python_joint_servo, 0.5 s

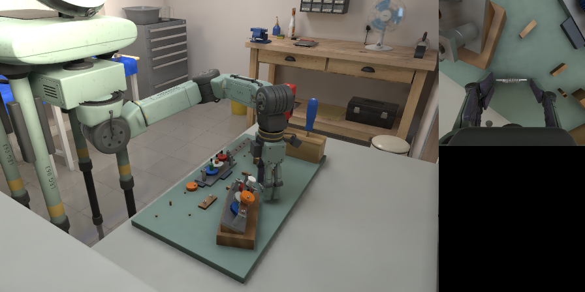R joints -72 101 77 105 -104 -99 98, 674 146 888, 0 0 -100, -72 69 0, 71. Torso joints 574. Base. Camera 941 -519 1384, -47 75 -47, 84 54 1
arm.servo_j([-1.261, 1.761, 1.349, 1.841, -1.819, -1.727, 1.715])
arm.gripper.move(0.071)
torso.move(0.574)
base.move(0.000, 0.000, 0.000)

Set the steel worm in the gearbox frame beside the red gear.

arm.servo_j([-1.260, 1.757, 1.353, 1.842, -1.815, -1.724, 1.707])
arm.gripper.move(0.048)
